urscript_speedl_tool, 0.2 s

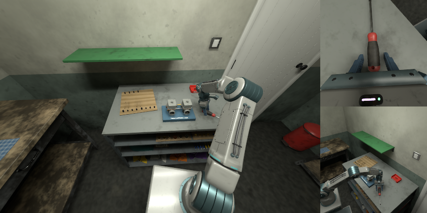R 377 651 570, 36 91 -23, -54 0 -84, 55. Camera 671, 0 72 69, 100 0 0

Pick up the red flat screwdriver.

speedl(in_tool([-0.009, -0.001, 0.015, 0.00, 0.00, 0.00]), a=5)
rq_move(126)
